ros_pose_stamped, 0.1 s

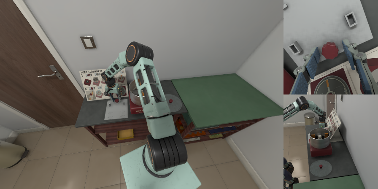R 582 90 30, -1 -2 -100, 51 86 -2, 54. Base. Camera -8 103 713, 61 -28 -75, -41 -91 0
pose: {position: {x: 0.5815, y: 0.0902, z: 0.0302}, orientation: {x: -0.264, y: -0.964, z: 0.010, w: 0.002}}
gripper: {position: 0.0538}
base: {forward: 0.0000, left: 0.0000, turn_left: 0.000}

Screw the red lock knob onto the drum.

pose: {position: {x: 0.5815, y: 0.0900, z: 0.0302}, orientation: {x: -0.264, y: -0.964, z: 0.010, w: 0.002}}
gripper: {position: 0.0138}
base: {forward: 0.0000, left: -0.0001, turn_left: 0.000}
